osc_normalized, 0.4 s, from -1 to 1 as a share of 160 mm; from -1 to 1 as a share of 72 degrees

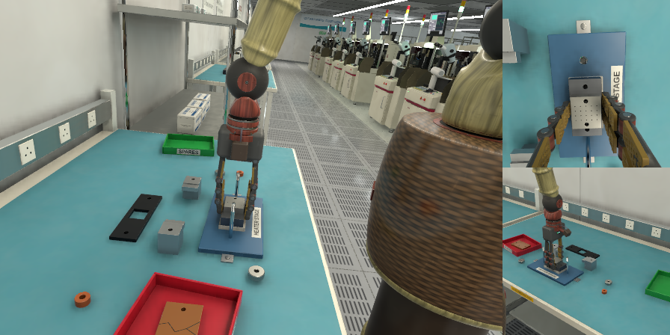R 479 179 896, 0 0 -100, -93 -37 0, 48. Camera 228 767 1257, 33 -86 -38, -91 -39 11

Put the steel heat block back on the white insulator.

[0.000, 0.000, 0.000, 0.000, 0.000, 0.000, 0.08]
